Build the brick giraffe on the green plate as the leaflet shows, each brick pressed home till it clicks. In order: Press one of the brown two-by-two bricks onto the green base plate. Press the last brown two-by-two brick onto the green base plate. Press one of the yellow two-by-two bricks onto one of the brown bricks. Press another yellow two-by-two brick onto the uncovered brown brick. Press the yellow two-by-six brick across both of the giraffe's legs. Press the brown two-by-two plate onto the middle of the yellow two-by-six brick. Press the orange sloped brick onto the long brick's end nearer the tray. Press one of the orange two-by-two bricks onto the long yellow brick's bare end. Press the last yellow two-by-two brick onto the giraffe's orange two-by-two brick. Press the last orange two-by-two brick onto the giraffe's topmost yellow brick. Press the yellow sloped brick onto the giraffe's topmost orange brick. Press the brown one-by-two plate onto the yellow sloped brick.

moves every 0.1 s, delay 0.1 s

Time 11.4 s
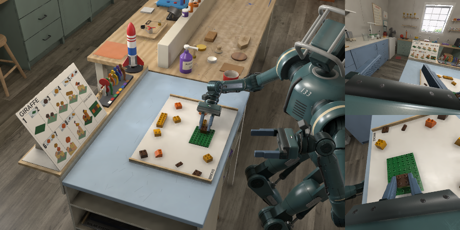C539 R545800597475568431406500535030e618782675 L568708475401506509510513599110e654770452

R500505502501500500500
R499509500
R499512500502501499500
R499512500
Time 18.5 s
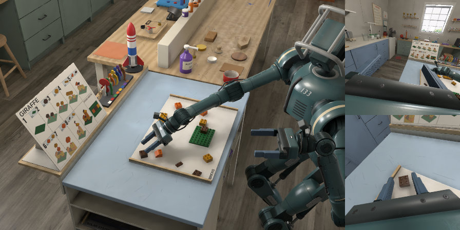C539 R475795560425562475469500595047e577755616 L568708475401506509510513599110e654770452

hold
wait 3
R500499499
hold
hold
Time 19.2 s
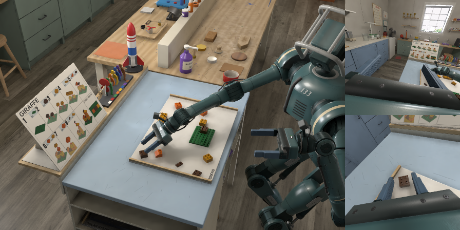C539 R475795560425562475469500595047e577755615 L568708475401506509510513599110e654770452

hold
R497506499
R495511499
R495514498
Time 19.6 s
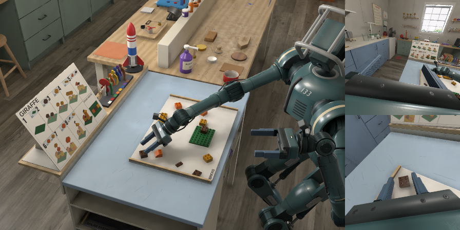C539 R474797559425562475469500595047e577755614 L568708475401506509510513599110e654770452

R496515499e501490483
R497512500e500491484
R497508501e502493487
R499506500e502496490
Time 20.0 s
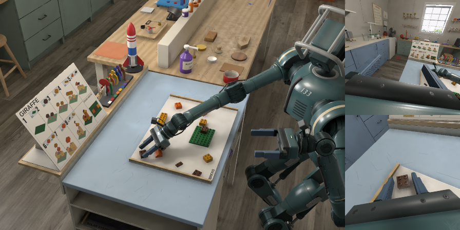C539 R472802559425562475469500595047e578751607 L568708475401506509510513599110e654770452

Re501497494
hold
hold
R500501500
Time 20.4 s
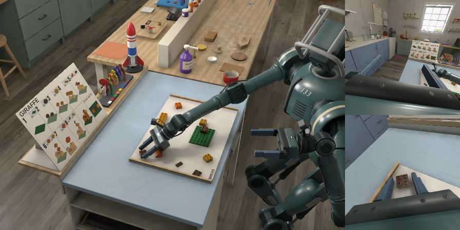C539 R472803559425562475469500595047e578750604 L568708475401506509510513599110e654770452

R500501500501500500460
R500500500500500500460
R500500500500500500460
R500501501500501500467
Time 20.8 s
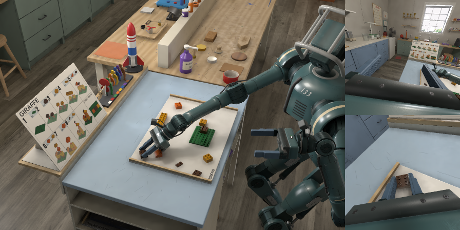C539 R472803559425562475469500595031e579749604 L568708475401506509510513599110e654770452

hold
R500501500500500500500
R500496500
R501489501
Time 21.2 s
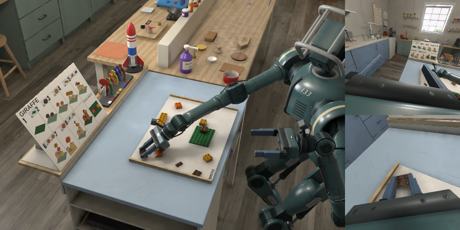C539 R472803559425562476469500595030e579749603 L568708475401506509510513599110e654770452

R505483502500498500500e491505537
R512481505500494500500
R518481507500492500500
R526484510500489500500
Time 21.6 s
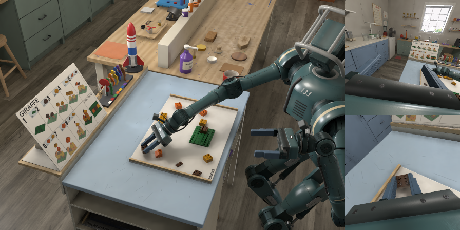C539 R475796560426562472464500593030e576752617 L568708475401506509510513599110e654770452

R535490513500486500500
R543497518500483499500
R550501521500481499500
R552503521500480499500
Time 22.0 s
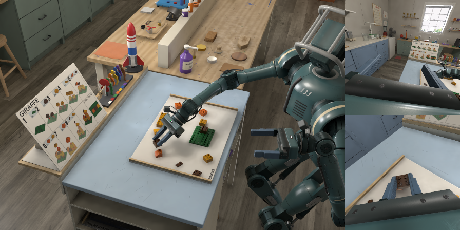C539 R491792567433562458446500584030e577756641 L568708475401506509510513599110e654770452

R552504521500480499500e522505554
R551504521500480500500
R552504522500480500500
R551504522500480500500
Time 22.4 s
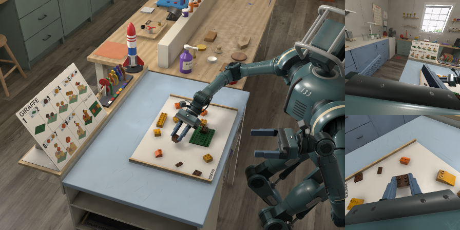C539 R513794575448562442425500566030e585758664 L568708475401506509510513599110e654770452

R550503521500481499500
R546504519500482500500
R539505516500485500500
R529506512499488500500
